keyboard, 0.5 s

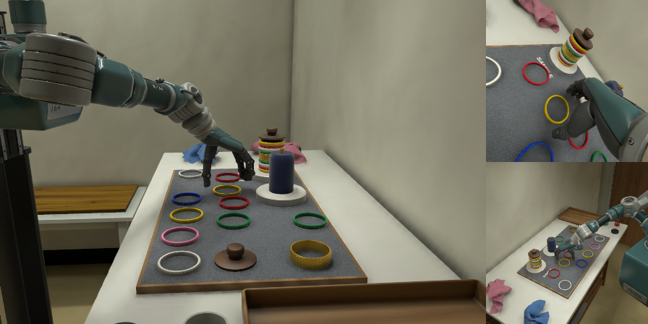R -43 307 955, 3 100 -1, 86 -2 51, 86, tips 15 -3 124, 21 97 126, 4 97 125, -12 98 122, -28 98 106. Camera 361, 0 27 96, 100 0 0

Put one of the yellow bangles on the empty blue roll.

> d2 f9 w4 x1
